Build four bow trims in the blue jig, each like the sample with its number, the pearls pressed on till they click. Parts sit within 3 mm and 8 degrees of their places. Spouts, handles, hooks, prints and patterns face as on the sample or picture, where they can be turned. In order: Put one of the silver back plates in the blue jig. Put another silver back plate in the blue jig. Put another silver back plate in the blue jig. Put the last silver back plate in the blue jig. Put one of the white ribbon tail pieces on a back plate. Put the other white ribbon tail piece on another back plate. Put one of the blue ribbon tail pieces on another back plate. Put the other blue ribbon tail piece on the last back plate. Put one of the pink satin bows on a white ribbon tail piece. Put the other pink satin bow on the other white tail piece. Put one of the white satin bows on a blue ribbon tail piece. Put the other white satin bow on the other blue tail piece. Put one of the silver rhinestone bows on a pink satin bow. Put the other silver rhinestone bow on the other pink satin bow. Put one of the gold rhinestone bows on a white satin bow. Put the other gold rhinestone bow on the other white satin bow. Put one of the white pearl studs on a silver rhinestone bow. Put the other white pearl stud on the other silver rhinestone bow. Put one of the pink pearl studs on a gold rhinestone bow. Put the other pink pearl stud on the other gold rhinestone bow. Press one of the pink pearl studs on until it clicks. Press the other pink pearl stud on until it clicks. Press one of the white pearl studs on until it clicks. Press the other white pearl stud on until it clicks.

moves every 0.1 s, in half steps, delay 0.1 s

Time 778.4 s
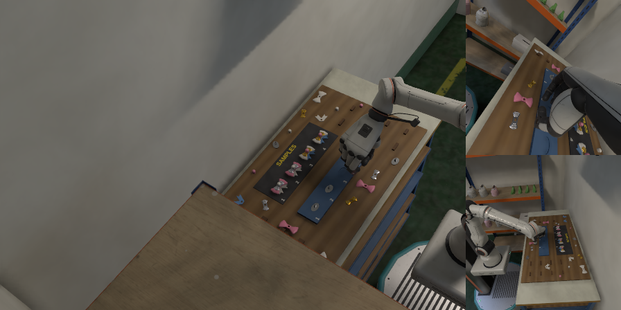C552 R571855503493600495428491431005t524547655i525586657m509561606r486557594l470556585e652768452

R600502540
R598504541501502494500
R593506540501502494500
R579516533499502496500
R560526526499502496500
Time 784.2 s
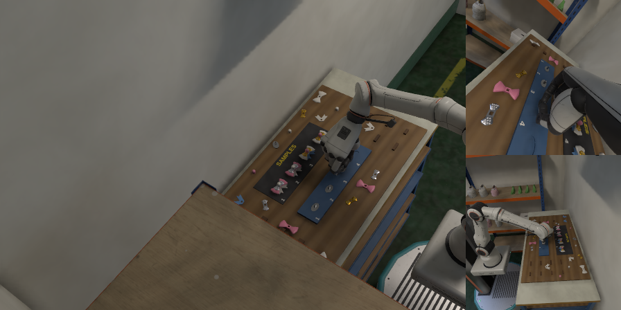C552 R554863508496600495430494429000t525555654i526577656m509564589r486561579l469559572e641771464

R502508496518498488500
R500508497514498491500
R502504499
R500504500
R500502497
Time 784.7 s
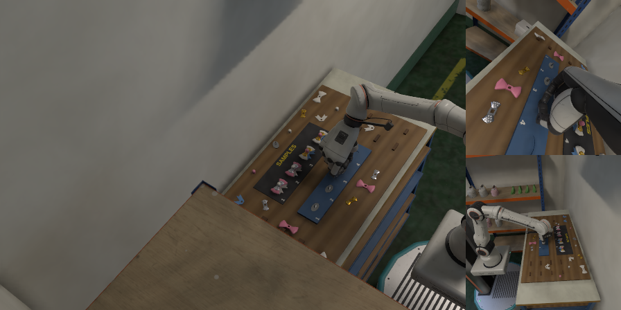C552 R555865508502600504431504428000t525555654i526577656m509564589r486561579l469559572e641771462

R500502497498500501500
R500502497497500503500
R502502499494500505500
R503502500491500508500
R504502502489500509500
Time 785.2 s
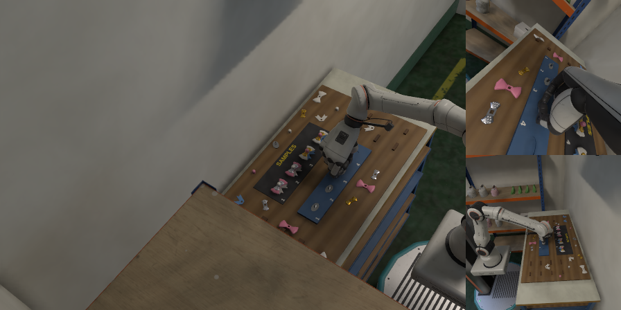C552 R554866507499600500431500428000t525555654i526577656m509564589r486561579l469559572e641771463

R504502502489500509500
hold
hold
hold
hold
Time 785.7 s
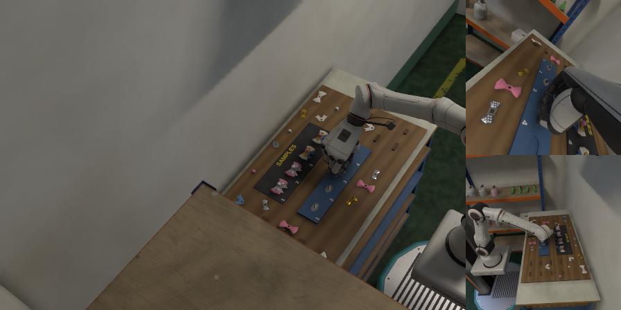C552 R554866507495600494431492428000t524555654i526577656m509564589r486561579l469559572e640772465

hold
R502500499498500501500
hold
R502500499
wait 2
Rt501505498i501495498
R502498499t501500500i500499500
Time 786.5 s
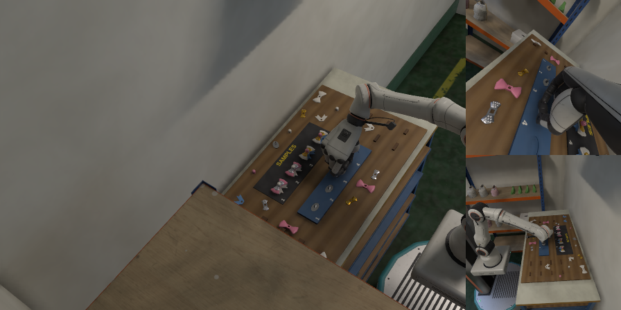C552 R554866507494600494431492428000t524555654i526577656m509564589r486561579l469559572e640772465

Rt500499500i500501500
Rt500498500i500502500
R502498499t500498500i500502500
R502496499t500497500i500503500
Rt500493500i499506500m500499506r500498505l501498505
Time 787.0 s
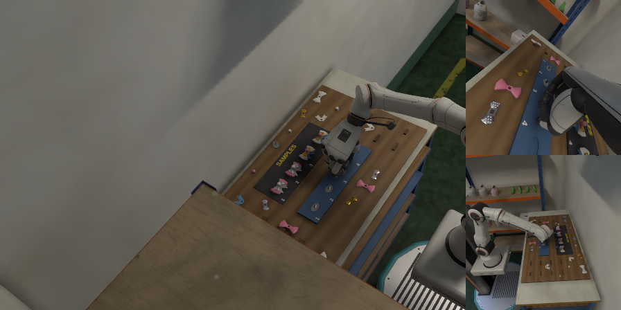C552 R554866507494600494431492428000t524553654i526579656m509564589r486561579l469559572e640772465

Rt500495500i499506500m500499508l500498504
Rm500500508r500497510l501497508
Rm500500508l500499505
Rt500499501i499502500m500499507r500500505
R502492499t500493501i499507500r500500503l501500502
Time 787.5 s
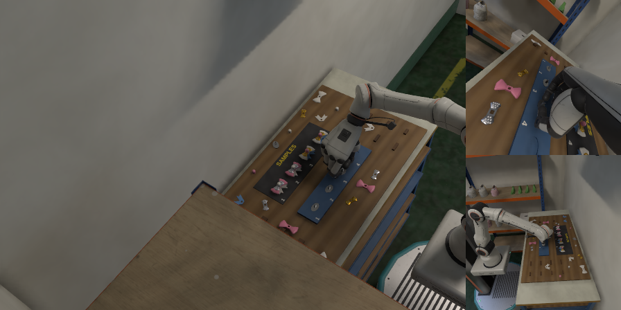C552 R554866507494600494431491428006t524547654i525586657m509563600r486558589l469556580e640772465

R502482499t499487502i498512500m500500503r500500503l501500502
R500476500500502500500t498484505i497516505m500500502l501500502
R501470502500504500500t496484513i497517515r500499502l500500503
R497462503499512498500t498486518i498514520r500499502
R494454505500522497500t501492515
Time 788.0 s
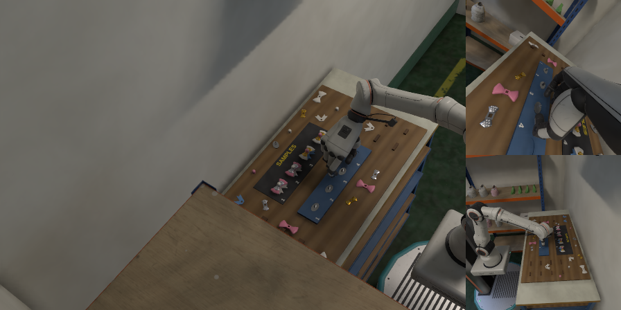C552 R554860507494600494429491430036t521528664i521607668m509562605r486557593l469556583e642771464

R488458507499530496500t501497508i500503506
R483466511497534497500
R476474515499534498500t501499501
R473478517500534497500t502497500
R471482519500534497500t499498500
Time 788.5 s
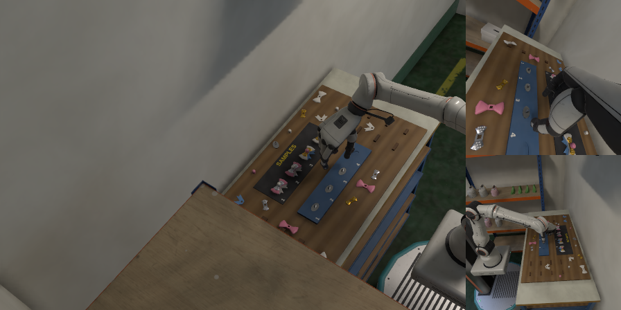C552 R549851510496600493412494454044t523522676i521613678m509562605r486557594l469556584e645770459

R470490520502534499500
R468494521502534499500
R468496521502534499500
R468498521502534499500
R468500521502536499500
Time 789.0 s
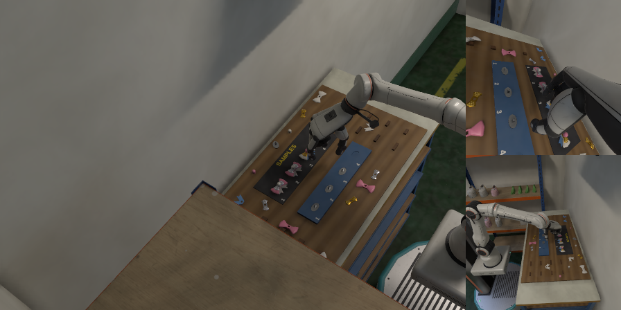C552 R540849516498600493401497485046t521520676i521613678m509562605r486557594l469556584e645769458

R468500521502534499500
R468500521502534499500
R468498521502534499500
R470498520503534497500
R468498521503534497500
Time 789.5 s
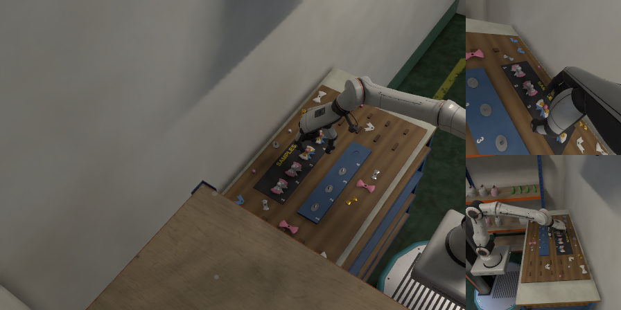C552 R531849522499600493402500517046t521520676i521613678m509562605r486557594l469556584e642770458

R468500521502534499500
R468500521503534497500
R470498520503534497500
R468498518503534497500
R468498521502534496500
